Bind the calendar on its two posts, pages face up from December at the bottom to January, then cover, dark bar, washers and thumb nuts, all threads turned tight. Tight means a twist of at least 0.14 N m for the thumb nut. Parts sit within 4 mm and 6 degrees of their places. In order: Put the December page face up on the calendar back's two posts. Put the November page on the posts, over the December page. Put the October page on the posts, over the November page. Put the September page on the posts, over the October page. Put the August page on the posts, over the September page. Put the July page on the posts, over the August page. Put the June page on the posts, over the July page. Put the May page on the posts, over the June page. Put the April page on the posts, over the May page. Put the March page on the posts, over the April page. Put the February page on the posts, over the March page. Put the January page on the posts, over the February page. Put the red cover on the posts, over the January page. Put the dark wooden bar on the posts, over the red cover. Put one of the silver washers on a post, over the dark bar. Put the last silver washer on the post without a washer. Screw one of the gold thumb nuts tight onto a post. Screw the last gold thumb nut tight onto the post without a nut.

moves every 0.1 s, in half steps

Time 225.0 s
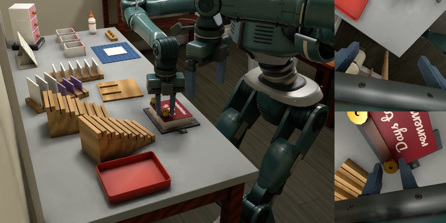C530 R500654509500600500599500516031e471591579 L524609463500600499567501574110e594555436

hold
hold
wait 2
R498500499500546500500
R498500499500594500500
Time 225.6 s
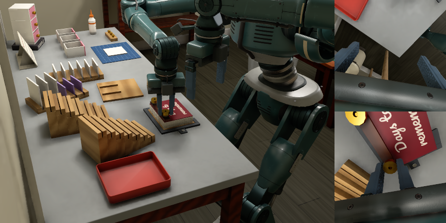C530 R500654509500600500600500505024e471591579 L524609463500600499567501574110e594555436

R498500499499616502500
R498500499499616502500
R498500499499618502500
R498500499499618502500
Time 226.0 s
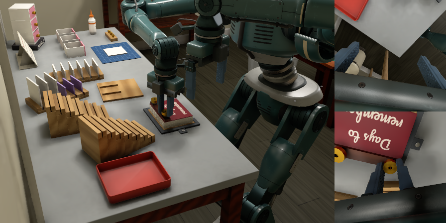C530 R500654509501600500578500438023e471593579 L524609463500600499567501574110e594555436

R498500499499618502500
R498500499499618502500
R498500499499616502500
R498500499499616504500
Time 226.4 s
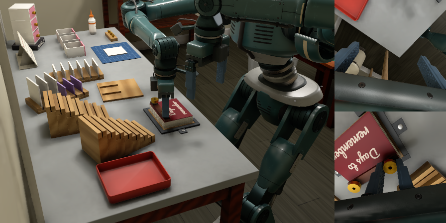C530 R500654509501600500506500400023e471595579 L524609463500600499567501574110e594555436

R498500499499618504500
R498500499499618502500e500502500
R498500499499618502500
R498500499499618502500
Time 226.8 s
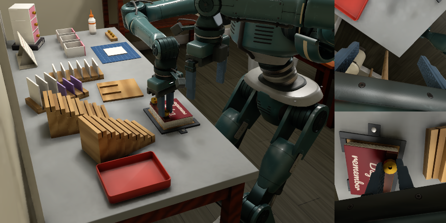C530 R500654509501600500423501437023e471596579 L524609463500600499567501574110e594555436

R498500499499616502500
R498500499499616504500
R498502499499616504500
R498502499499616504500
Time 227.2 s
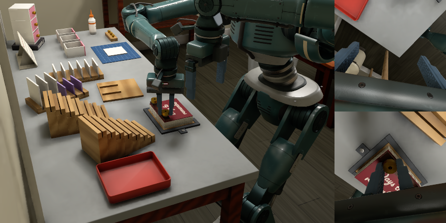C530 R500654509501600500400501504023e472599580 L524609463500600499567501574110e594555436

R498502499499618502500
R498502499499618502500
R498502499499618502500
R498502499499616504500
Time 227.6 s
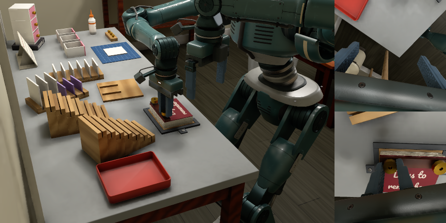C530 R500654509501600500437501577023e472602580 L524609463500600499567501574110e594555436

R498502499499616504500
R498502499499616502500
R498502499499618502500e503508499
R498502499499616502500
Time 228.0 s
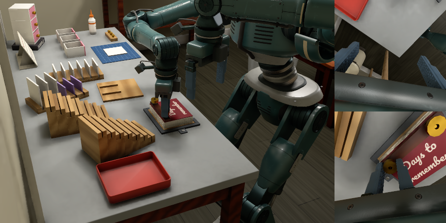C530 R500654509500600500524500597023e473605580 L524609463500600499567501574110e594555436

R498502499499618502500
R497502501499602502510
R497502501499524502508
R498502499500440500500
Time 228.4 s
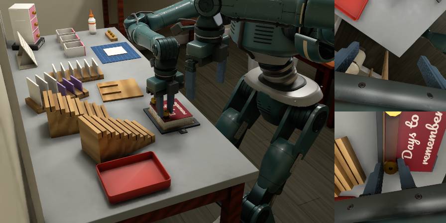C530 R500654509500600500577500564027e474607580 L524609463500600499567501574110e594555436

R501500498500392500500
R500500500502384501500
R500500500502384501500
R500500500501384498500
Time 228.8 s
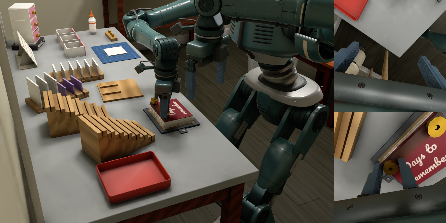C530 R500654509499600500515500599031e473604580 L524609463500600499567501574110e594555436

R500498500501384498500
R500498500501384498500
R502500501501382498500
R500500500501382498500
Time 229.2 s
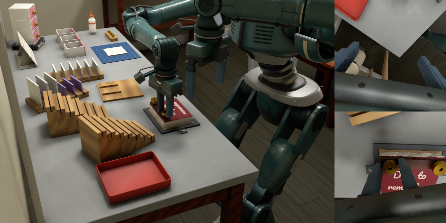C530 R500654509500600500429500570031e472601580 L524609463500600499567501574110e594555436

R500500500500382500500
R500500500500384500500
R500500500502384501500
R501500498503382499500
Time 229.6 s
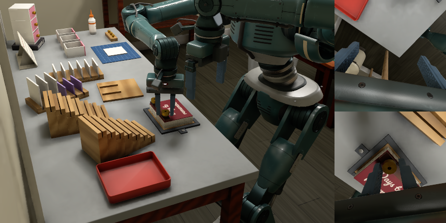C530 R500654509500600500400500494031e472598580 L524609463500600499567501574110e594555436

R501500498501384498500
R500500500501384498500
R499498502500382500500
R500500500500384500500
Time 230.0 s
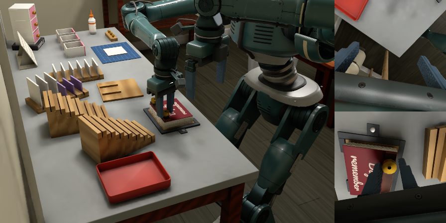C530 R500654509500600500437500422031e471596580 L524609463500600499567501574110e594555436

R500500500503382499500
R500500500503384499500
R500500500501384498500
R500500500501384498500
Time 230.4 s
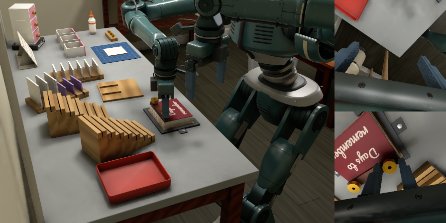C530 R500654509500600500515500401031e471595579 L524609463500600499567501574110e594555436

R500500500500382500500
R500500500500382500500
R500500500502382501500
R500500500503384499500
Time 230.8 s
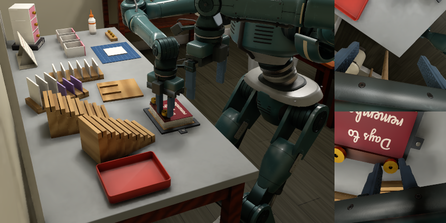C530 R500654509500600500584500445031e471593579 L524609463500600499567501574110e594555436

R500500500503384499500
R500500500501390498500
R500500500500428500500
hold
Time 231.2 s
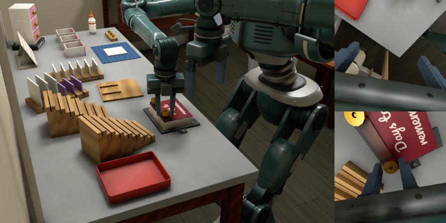C530 R500654509500600500599500514031e471592579 L524609463500600499567501574110e594555436

hold
R500498500500500500483
hold
hold
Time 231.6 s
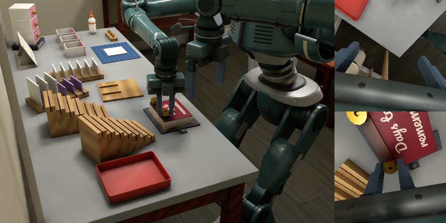C530 R500654509500600500599500516025e471592579 L524609463500600499567501574110e594555436

R498500499
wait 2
R498500499500544500500
R498500499499590502500e500500500
R498500499499610502500
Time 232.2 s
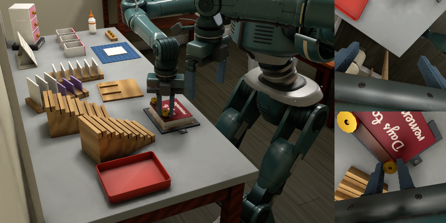C530 R500654509500600500600500496025e471592579 L524609463500600499567501574110e594555436

R498500499497612501500
R498500499497612501500
R498500499499612502500
R500500500500610500500
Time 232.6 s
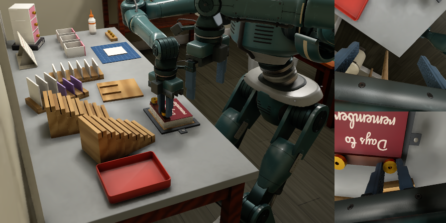C530 R500654509500600500559500419023e471594579 L524609463500600499567501574110e594555436

R500500500499610502500
R500500500499610502500e500502500
R500500500499612502500
R500500500497612501500
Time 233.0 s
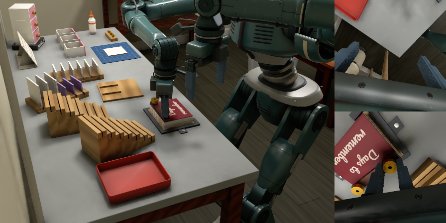C530 R500654509500600500494500400023e471595579 L524609463500600499567501574110e594555436

R500500500497610501500
R501500498499610502500
R499500497499612502500
R499500497497612501500
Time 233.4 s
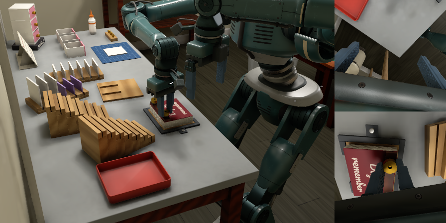C530 R500654509500600501419501442023e471597579 L524608464500600499567501574110e594555436

R499500497497610501500
R499500497499610504500
R499500497499610504500
R499502497497612503500
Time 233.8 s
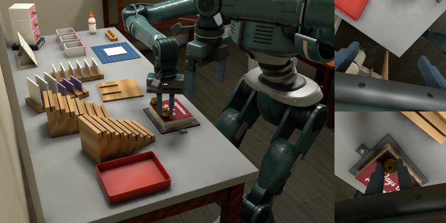C530 R500654509501600501400501507023e472599580 L524609464500600499567501574110e594555436

R497502497497612503500e502508501
R496502499499612502500
R496502499499610502500
R496502499499610504500
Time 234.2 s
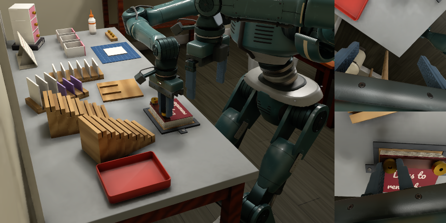C530 R500654509501600500443500582023e472602580 L524609463500600499567501574110e594555436

R496502499499610504500
R496502499499612502500
R496502499499612502500
R496502501499614502500e502508501
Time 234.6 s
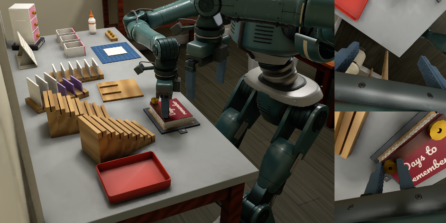C530 R500654509500600500517500598025e473605580 L524609463500600499567501574110e594555436

R500502500499606502500
R501502498500568500500
R501500498500528500500
hold
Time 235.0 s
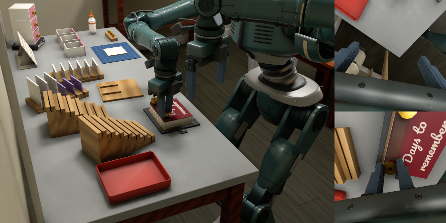C530 R500654509500600500563500577024e473606580 L524609464500600499567501574110e594555436

hold
R500500500500528500500
R500500500499552502500
R501500498499544502500
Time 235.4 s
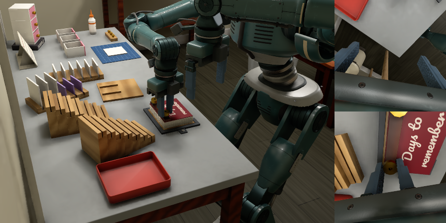C530 R500654509500600501576500565025e474607580 L524609463500600499567501574110e594555436

hold
hold
R498500499498502499500
hold
